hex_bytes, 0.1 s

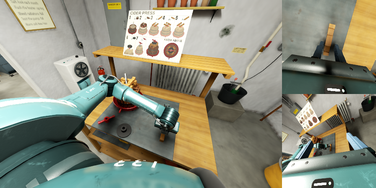R 365 63 -67, 4 33 94, 90 39 -18, 110. L 137 503 283, 12 95 30, 93 -1 -37, 35. Base. Head 32 40. Camera 586, 0 65 76, 100 0 0

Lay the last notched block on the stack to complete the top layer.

8008008008008008000007DF80086780D7FB804AE5800800800800800
